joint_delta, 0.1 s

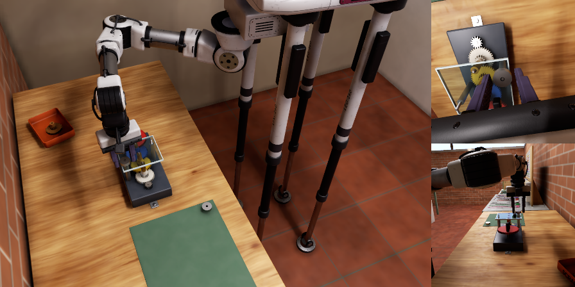R joints 28 96 -84 114 97 -93 -15, 629 220 982, 1 1 -100, 98 21 1, 38. Torso joints 659. Base. Camera 592 1016 1850, -20 -66 -73, -96 28 1

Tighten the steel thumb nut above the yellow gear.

R496488509497493483189500 T499 B500500500
